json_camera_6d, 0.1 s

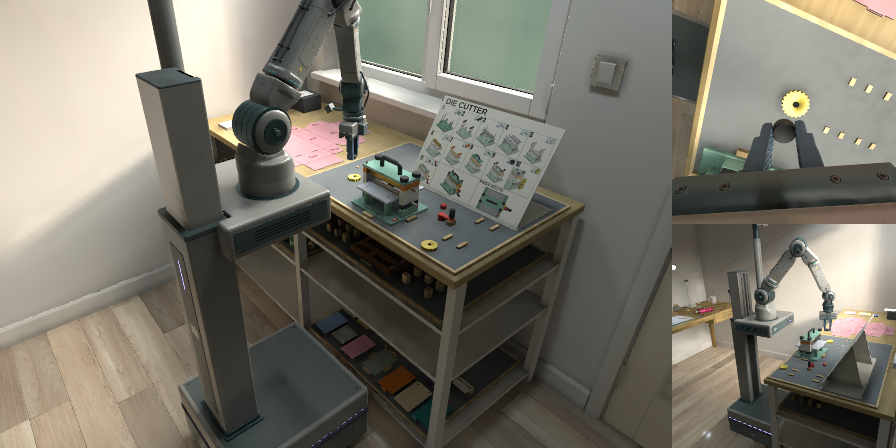R 55 -230 1577, 1 85 53, 44 -48 76, 23. Base. Camera 738, -2 -85 -52
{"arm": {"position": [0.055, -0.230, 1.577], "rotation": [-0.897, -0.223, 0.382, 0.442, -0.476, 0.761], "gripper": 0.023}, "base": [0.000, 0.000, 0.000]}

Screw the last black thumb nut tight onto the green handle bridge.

{"arm": {"position": [0.066, -0.230, 1.531], "rotation": [-0.998, -0.020, 0.053, 0.056, -0.524, 0.850], "gripper": 0.000}, "base": [0.000, 0.000, 0.000]}
